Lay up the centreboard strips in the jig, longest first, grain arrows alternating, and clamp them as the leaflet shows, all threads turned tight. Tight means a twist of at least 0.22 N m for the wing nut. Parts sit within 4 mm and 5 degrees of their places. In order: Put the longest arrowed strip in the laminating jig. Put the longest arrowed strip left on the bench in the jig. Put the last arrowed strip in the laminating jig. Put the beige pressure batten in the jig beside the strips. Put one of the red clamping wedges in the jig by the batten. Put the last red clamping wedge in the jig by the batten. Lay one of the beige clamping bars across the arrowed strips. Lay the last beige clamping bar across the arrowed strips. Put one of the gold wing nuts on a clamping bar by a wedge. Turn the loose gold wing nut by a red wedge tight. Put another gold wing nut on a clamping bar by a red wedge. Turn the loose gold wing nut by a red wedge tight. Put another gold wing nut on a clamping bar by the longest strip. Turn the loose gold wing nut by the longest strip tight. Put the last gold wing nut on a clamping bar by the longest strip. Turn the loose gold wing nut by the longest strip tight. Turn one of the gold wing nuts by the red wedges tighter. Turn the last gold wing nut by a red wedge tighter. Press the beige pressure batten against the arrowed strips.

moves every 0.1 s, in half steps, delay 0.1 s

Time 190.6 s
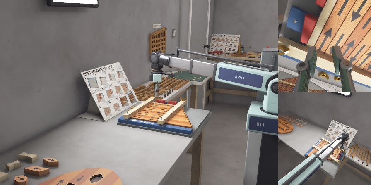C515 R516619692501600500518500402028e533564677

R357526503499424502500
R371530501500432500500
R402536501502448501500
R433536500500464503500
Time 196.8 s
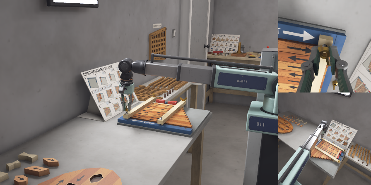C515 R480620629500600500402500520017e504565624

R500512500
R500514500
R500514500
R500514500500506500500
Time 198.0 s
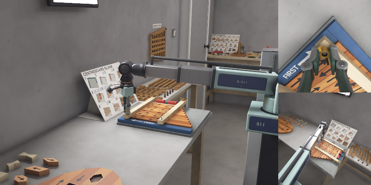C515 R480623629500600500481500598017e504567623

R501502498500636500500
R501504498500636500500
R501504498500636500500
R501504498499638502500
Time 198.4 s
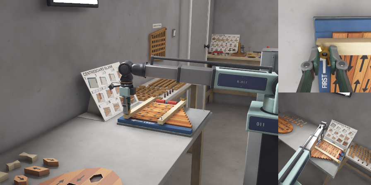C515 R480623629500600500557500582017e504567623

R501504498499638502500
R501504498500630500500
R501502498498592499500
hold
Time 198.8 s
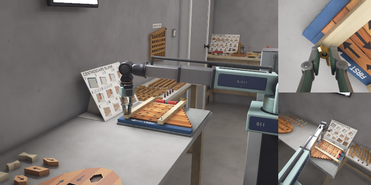C515 R480623629500600500598500522017e504567623

hold
R501502498500504500500
hold
hold
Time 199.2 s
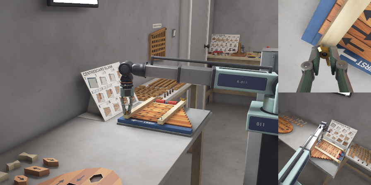C515 R480623629500600500599500514017e504567623

hold
R500500500500500500500
hold
hold
hold
R500500500500500500511
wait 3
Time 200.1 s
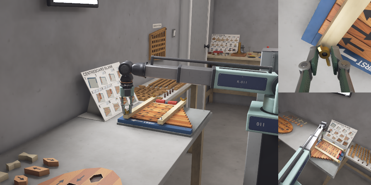C515 R480623629500600500599500514028e504567624

R500492500
R500474500
R494460498500498500500
R475462496
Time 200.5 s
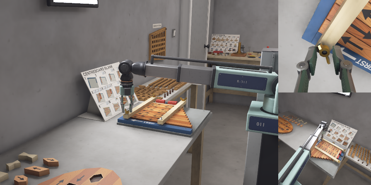C515 R480619629500600500599500515028e504565623

R463474496
R468488498
hold
hold
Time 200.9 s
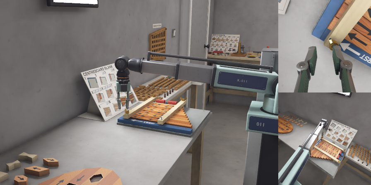C515 R475616628500600500599500515028e499562623

hold
R500500500500500500472
hold
hold
hold
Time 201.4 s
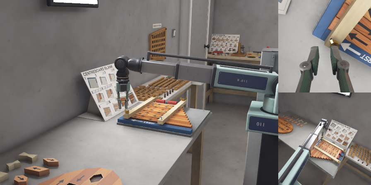C515 R475616628500600500599500515000e499561623

R500502500
R496514499
R491528498
R491536498
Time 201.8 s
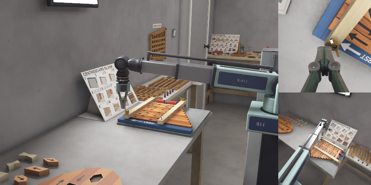C515 R475617628500600500599500515000e499563623

R494536501
R498524519
R499514543
R514506547
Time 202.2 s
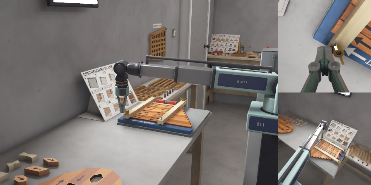C515 R474623630500600500599500515000e498567625

R536502534
R559500516
R569498507
R560498486
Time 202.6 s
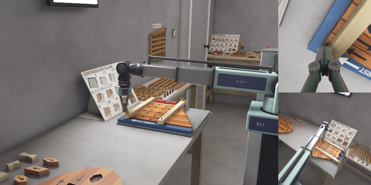C515 R479623635500600500599500515000e505568629

R539500462
R518500440
R507500431
R486500440
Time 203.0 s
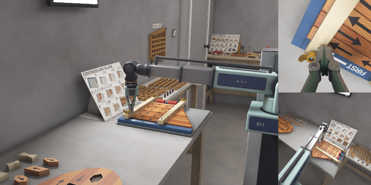C515 R486623629500600500599500515000e511567622

R462500461
R441502481
R431502493
R443500513
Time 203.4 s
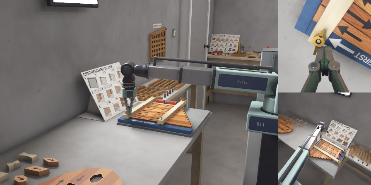C515 R479623623500600500599500515000e503568618

R461500538
R482500560
R492500571
R512500561
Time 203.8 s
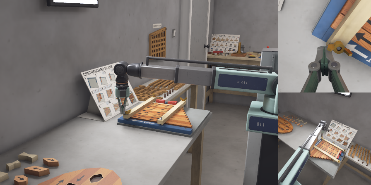C515 R474623629500600500599500515000e498567625

R537500540
R560500518
R569500507
R560498486
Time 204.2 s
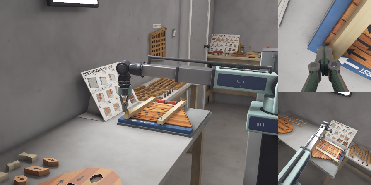C515 R479623635500600500599500515000e505568629

R539498462
R518500440
R506500428
R488500439
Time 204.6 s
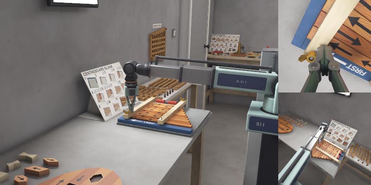C515 R486623629500600500599500515000e511568622

R463500460
R440502482
R431502493
R440500514
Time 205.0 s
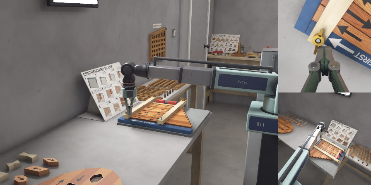C515 R479623623500600500599500515000e503568618

R463500540
R481500562
R492500571
R514500560
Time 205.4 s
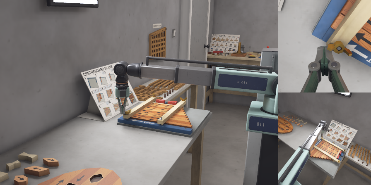C515 R474623629500600500599500515000e498567625

R538500539
R560498518
R569500507
R560500486
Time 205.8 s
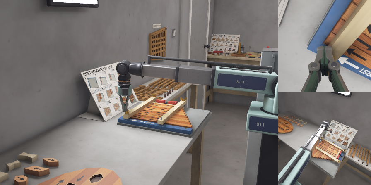C515 R479623635500600500599500515000e505567629

R539500462
R518500440
R507500431
R488500439
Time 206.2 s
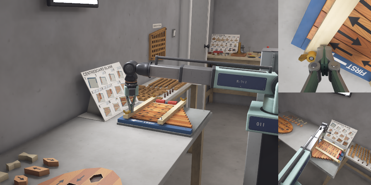C515 R486623629500600500599500515000e511568622

R462500461
R440500482
R431500493
R440500514
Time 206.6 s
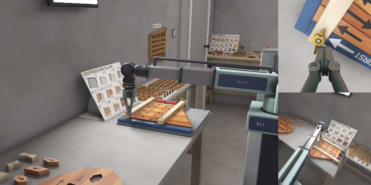C515 R480623623500600500599500515000e503567618

R461500538
R482500560
R493500569
R512500561
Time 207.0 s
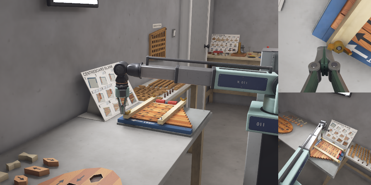C515 R474623629500600500599500515000e498567625

R538500539
R559500519
R569500507
R558500485
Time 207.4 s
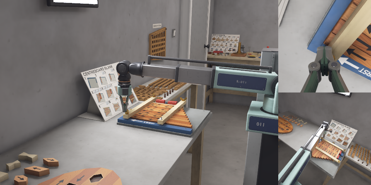C515 R479623635500600500599500515000e505568629

R540500460
R519500438
R510498431
R505482443
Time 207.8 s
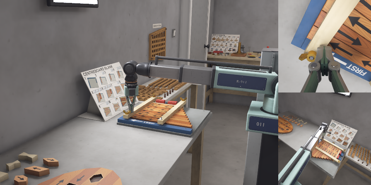C515 R486623629500600500599500515000e511568622

R504464467
R487458500
R468464523
R465478528
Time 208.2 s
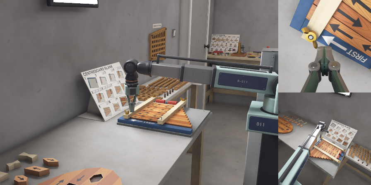C515 R486618624500600501599500515000e509562620

R477490520
hold
hold
hold
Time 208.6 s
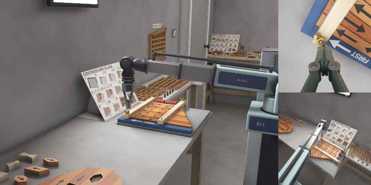C515 R482616627500600500599500515000e506561622

R500500500500500500528
hold
hold
hold
hold
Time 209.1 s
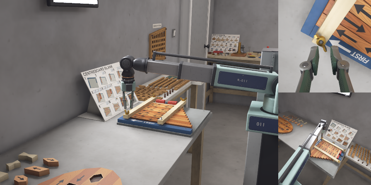C515 R482616627500600500599500515028e506561622

hold
R496504502500498500500
R492510507500492500500
R487518510500486500500
R490524510500488500500
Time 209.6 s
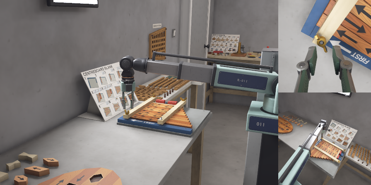C515 R481617628500600500598500518028e505562623

R492528507500492500500
R497532503500496500500
R499530502
R500522500
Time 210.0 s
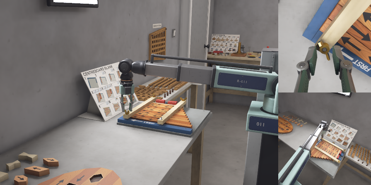C515 R480621629500600500597500522028e504567624

hold
hold
hold
R500500500500500500480
